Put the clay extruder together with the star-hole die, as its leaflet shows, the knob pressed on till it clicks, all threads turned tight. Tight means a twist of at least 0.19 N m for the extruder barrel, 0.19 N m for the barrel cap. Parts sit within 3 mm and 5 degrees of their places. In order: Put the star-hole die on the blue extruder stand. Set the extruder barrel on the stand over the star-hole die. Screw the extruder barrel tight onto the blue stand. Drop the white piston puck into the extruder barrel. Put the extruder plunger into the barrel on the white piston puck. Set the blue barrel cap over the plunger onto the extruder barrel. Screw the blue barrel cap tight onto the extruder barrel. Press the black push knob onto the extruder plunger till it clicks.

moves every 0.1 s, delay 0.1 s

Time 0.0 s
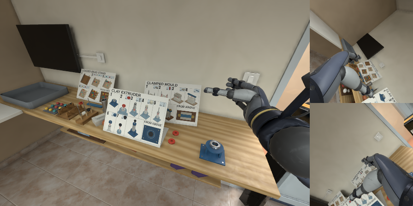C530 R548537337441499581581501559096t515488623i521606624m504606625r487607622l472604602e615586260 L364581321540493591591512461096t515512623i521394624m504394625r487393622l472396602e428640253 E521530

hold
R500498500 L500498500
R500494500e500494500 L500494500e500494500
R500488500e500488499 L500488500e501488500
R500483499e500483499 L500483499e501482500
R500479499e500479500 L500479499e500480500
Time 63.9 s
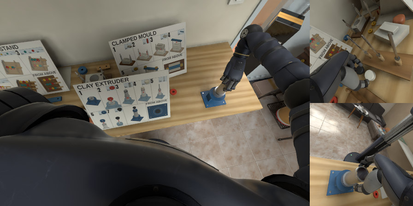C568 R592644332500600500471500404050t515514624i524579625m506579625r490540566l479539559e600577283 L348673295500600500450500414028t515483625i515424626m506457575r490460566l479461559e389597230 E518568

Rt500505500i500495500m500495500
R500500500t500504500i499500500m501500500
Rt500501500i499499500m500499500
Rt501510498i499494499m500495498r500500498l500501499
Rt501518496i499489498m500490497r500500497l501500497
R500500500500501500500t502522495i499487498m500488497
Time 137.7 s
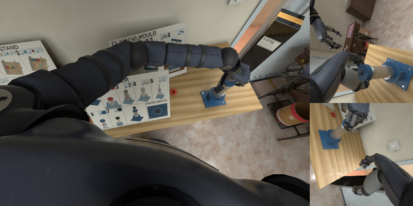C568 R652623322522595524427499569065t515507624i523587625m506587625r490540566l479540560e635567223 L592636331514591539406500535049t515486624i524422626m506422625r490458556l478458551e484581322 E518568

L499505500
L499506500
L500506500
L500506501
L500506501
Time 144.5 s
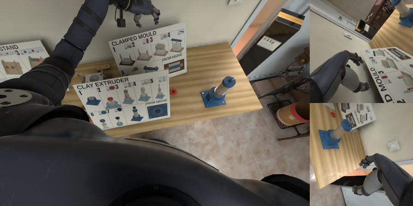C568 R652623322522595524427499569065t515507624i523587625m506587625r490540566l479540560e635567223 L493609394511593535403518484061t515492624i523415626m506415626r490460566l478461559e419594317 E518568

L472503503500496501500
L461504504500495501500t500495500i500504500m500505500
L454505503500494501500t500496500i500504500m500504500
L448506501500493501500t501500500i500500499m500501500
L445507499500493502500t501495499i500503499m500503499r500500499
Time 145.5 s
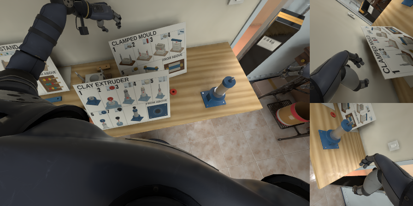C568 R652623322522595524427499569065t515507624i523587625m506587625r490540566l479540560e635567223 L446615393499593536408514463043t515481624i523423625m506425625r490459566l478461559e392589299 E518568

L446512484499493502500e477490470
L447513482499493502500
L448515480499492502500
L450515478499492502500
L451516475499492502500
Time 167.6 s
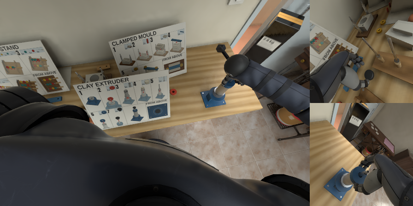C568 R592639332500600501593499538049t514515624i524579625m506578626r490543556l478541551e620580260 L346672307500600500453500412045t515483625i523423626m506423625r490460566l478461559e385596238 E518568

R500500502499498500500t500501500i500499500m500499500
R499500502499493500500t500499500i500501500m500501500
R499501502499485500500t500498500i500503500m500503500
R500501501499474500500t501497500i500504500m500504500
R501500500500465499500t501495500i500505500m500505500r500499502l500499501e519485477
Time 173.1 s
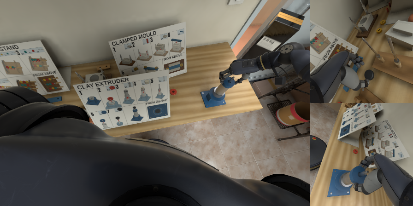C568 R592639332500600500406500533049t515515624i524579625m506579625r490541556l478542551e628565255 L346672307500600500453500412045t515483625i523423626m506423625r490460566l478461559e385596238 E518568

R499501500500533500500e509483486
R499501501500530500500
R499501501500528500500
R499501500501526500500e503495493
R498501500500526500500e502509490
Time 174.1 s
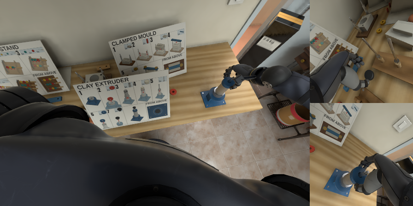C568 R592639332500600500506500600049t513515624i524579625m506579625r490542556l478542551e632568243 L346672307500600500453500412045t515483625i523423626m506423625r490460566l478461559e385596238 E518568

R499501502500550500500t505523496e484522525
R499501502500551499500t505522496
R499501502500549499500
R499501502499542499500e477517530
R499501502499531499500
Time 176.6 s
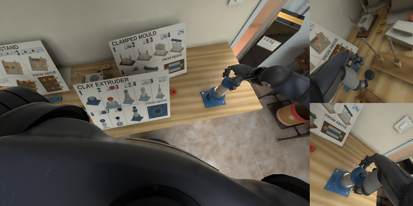C568 R591639332500600500484500599061t515509624i524584625m506584625r490541562l478540557e633565242 L346672307500600500453500412045t515483625i523423626m506423625r490460566l478461559e385596238 E518568

R502500500500472500500r500500502
R501499500500472500500r500500502l501500501
R501500501500473500500r500500502
R500500501500473500500l501500501e496502511
R499500500500469500500
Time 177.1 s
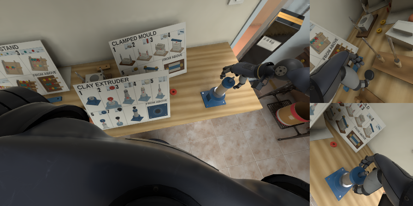C568 R592640332500600500437500578060t515509624i524584625m506584625r490541565l479540559e633561245 L346672307500600500453500412045t515483625i523423626m506423625r490460566l478461559e385596238 E518568

R499499500500462501500r500499501
R499500499500457501500
R500500500500453500500e482507533
R500500501500450500500
R500500501500448500500
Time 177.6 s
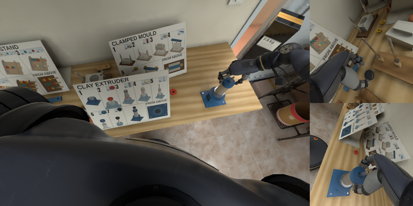C568 R592639332500600500401500511060t515509624i524584625m506584625r490540566l479539559e627566257 L346672307500600500453500412045t515483625i523423626m506423625r490460566l478461559e385596238 E518568

R499501500500448499500e468501543
R500500500500448499500
R501499500499448499500
R501500500499448498500e467495531
R501500500500450498500
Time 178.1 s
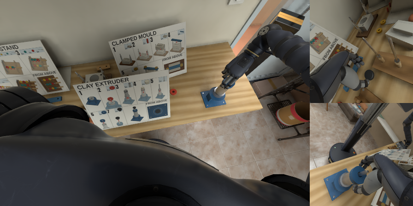C568 R592639332498600500436499423060t515509624i524584625m506584625r490540566l479539559e610567279 L346672307500600500453500412045t515483625i523423626m506423625r490460566l478461559e385596238 E518568

R501499500500457499500
R501500500500467499500
R502500500500482498500
hold
hold
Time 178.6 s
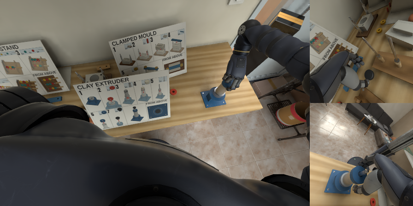C568 R592639332500600500489500401060t515509624i524584625m506584625r490540566l479539559e602565286 L346672307500600500453500412045t515483625i523423626m506423625r490460566l478461559e385596238 E518568

hold
Rt500505500i500495500m501495500
hold
Rt500505500i500495500m500495500
R500500500t500504500i500501500m500501500
Rt500504500m500501500
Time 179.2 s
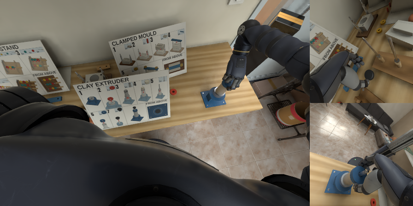C568 R592639332500600499489500401053t515513624i524581626m507581625r490540566l479539559e602565286 L346672307500600500453500412045t515483625i523423626m506423625r490460566l478461559e385596238 E518568

Ri499497500m500497500
Rt501511499i499492500m500492499r500500498l500500498
Rt501518497i499488499m500489498r500500497
R500500500500502500500t501519497l501500497
R500500500500511500500t502521496i499488498m500489497r500500497e502499498
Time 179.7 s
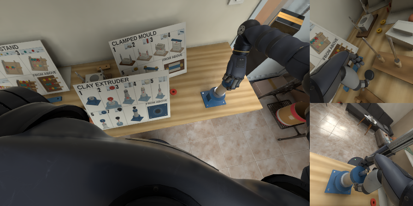C568 R592639332500600500489500401050t515516624i524580626m506580625r490540564l479540558e602565286 L346672307500600500453500412045t515483625i523423626m506423625r490460566l478461559e385596238 E518568

R500501500500521500500r500500497l501501498
R500501500500531500500l500500498
R500500500501538501500m499489498r500500497l500500498
R500501500501542501500e522502482
R500501500500545500500r500501497l500501498
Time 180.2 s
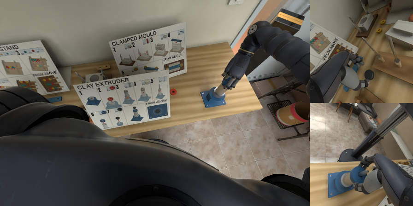C568 R592639332500600500440500420049t515516624i525579625m506579625r490540560l479540554e609566280 L346672307500600500453500412045t515483625i523423626m506423625r490460566l478461559e385596238 E518568

R500500500500545500500
R500500500500545501500
R500501500500546501500m500490498r500501498l500501498e529499464
R499501500500546500500
R499500500501545500500
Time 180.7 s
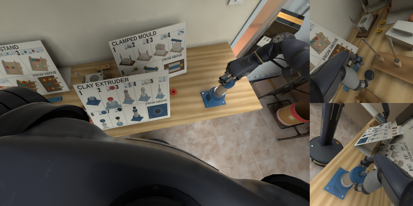C568 R592640332500600500401500485049t516515624i524579625m506579625r490541558l478541552e621567266 L346672307500600500453500412045t515483625i523423626m506423625r490460566l478461559e385596238 E518568

R500500500501545501500t500521496i499490499m500491498r499502499e522493463
R500501501500546501500
R500501501500544500500e513483478
R499501501501536500500
R500501501501528500500
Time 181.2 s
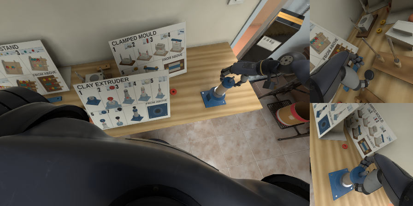C568 R592639332501600500428501570049t514515624i525579625m506578625r490543556l478542551e633559248 L346672307500600500453500412045t515483625i523423626m506423625r490460566l478461559e385596238 E518568

R500501501500525500500
R499501501500525501500t503522496i498491499e502498495
R499501501500526501500e501511491
R499501501500525500500e500520489
R500500502500516500500
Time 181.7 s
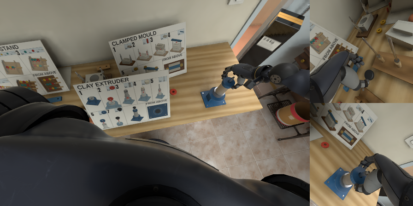C568 R592640332500600500464500593049t513515624i524578625m506578625r490543556l478542551e634559244 L346672307500600500453500412045t515483625i523423626m506423625r490460566l478461559e385596238 E518568

R500500502500506500500t505522496
hold
hold
R500501501500509500500t504526495i499490499m500490498
R499501501500518500500t504528494i499488498m500489497
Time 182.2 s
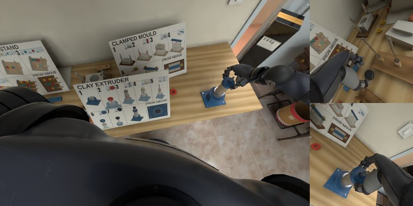C568 R592640332500600500478500598049t514515624i524578625m506578625r490543556l478542551e633562243 L346672307500600500453500412045t515483625i523423626m506423625r490460566l478461559e385596238 E518568

R499500501500522500500
R499500502500522500500t504528494
R500501502500522500500m500488497
R500501502500522500500t505527494
R499501502499521500500
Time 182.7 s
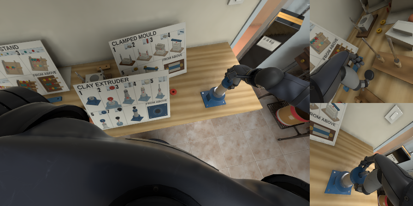C568 R592640332500600501515499599048t514515624i524578625m506578625r490543556l478542551e632568243 L346672307500600500453500412045t515483625i523423626m506423625r490460566l478461559e385596238 E518568

R500501502499521499500
R500501501500522499500
R500501501500523500500e492507515
R500501501499523500500t509528494
R501501501499522500500
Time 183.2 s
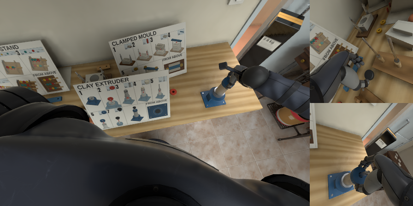C568 R592639332500600501552499585048t510515624i525578625m507578625r490543556l478542551e629572249 L346672307500600500453500412045t515483625i523423626m506423625r490460566l478461559e385596238 E518568

R501501501499522500500
R501501501499523500500t512528494i497489498
R501501501499523500500t515528494
R501501501499522500500
R501501501498515500500t520528494m498487497
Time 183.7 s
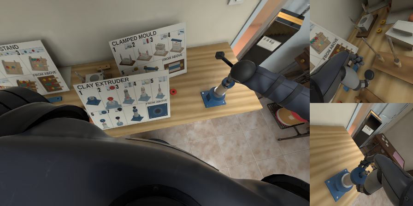C568 R592639332500600502583499556047t510516624i525577625m507579625r490543556l478542551e622578257 L346672307500600500453500412045t515483625i523423626m506423625r490460566l478461559e385596238 E518568

hold
hold
hold
Rt506515498i499495500m499492499 L500507499
R502501498t499500500i500499500m500499500 L500516500
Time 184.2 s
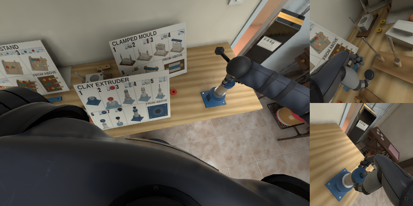C568 R591639333500600501587500550047t514515624i524576625m507580625r490543556l478542551e621579258 L346672307500600500453500412045t515483625i523423626m506423625r490460566l478461559e386596239 E518568

Rt500499500i500501500m500502500 L500518500
R502498498t500497500i499503500m500503500 L500516500500500501500
R502487498t501497500i499504500m500504500 L501513499
R502474499t501492500i499508500m500507500r500499502l500499501e505487502 L501510499
R501463499503496499500i500508500m500505500r501497503l501497503e509482498 L500506500
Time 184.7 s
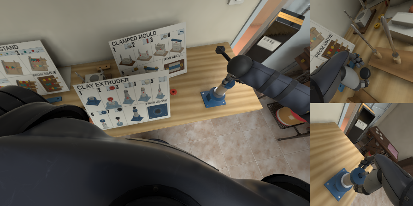C568 R592637332500600500587500548054t514512624i524579625m507583626r490543556l478542551e622578258 L346681307500600500453500412045t515483625i523423626m506423625r490460566l478461559e387599243 E518568

R504458499505491497500t501496500i500506500m499502500r500498506l501498505e514480489
R517460498508484495500i500502500r500499504l500499503e521478473
R531466497511477493500l500500502e527476454
R543482495512475490500r500500502l500500502e526479442
R549496495511475487500t500501500e519483442
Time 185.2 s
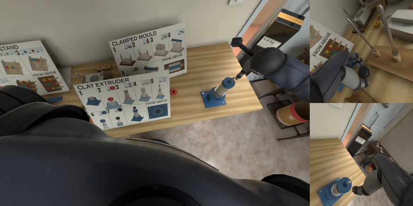C568 R600617332506599513573487567066t515506624i524587625m506587626r490540561l478539555e631567247 L346683307500600500453500412045t515483625i523423626m506423625r490460566l478461559e388600244 E518568

R550508496507476486500r500500502e513486447
R550513497503476487500r500500502l501500502
R550517498497476487500r500500502
R549519498491477487500r500500502
R549518498490478489500r500500502l500500501
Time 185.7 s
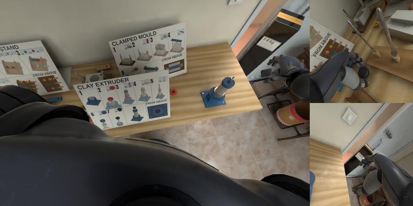C568 R630621330521594526525469592065t515507624i524587625m506587626r490540565l479539559e637558221 L346682307500600500453500412045t515483625i523423626m506423625r490460566l478461559e387600244 E518568

R546516498492480492500l500500501
R536510499495484495500
R523506500497489497500e501489506
R517504499498492498500e501488508
R516504499498492499500e501486511
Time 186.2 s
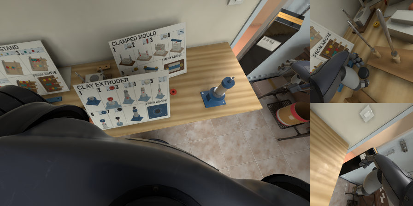C568 R648627329525594522495478598065t515507624i524587625m506587626r490540566l479539560e637554222 L346682307499600500453500412045t515483625i523423626m506423625r490460566l478461559e387600244 E518568

R516503499498493499500e500488509
R515501499499494499500
R513502499500495500500
R511502500500495500500
R509501499499495500500
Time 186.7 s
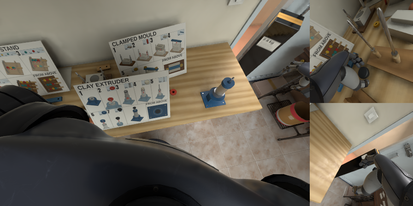C568 R656629329524594523483481597065t515507624i524587625m506587626r490540566l479539560e638551226 L346683307500600500453500412045t515483625i523423626m506423625r490460566l478461559e387600245 E518568

R505500500500497500500
hold
R499500500
hold
Lt500494500i500505500m500505500
